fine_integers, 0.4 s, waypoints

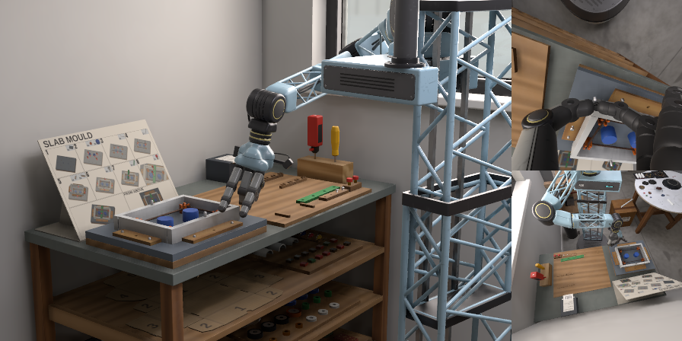R 437 248 949, 12 15 -98, -51 86 7, 3, tips 0 -16 158, 30 118 163, 0 11 160, -30 115 165. Base. Camera -1216 1608 1543, 75 -63 -23, -64 -76 -1
43712,24782,94907,-7812,28801,1713,343,0,-1578,15795,3034,11804,16288,0,1095,16029,-3034,11475,16540,0,0,0

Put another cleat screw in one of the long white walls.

41712,33722,95158,-6715,28988,1870,0,0,-1336,15703,3034,11953,16225,0,853,15893,-3034,11922,16152,24,0,-5
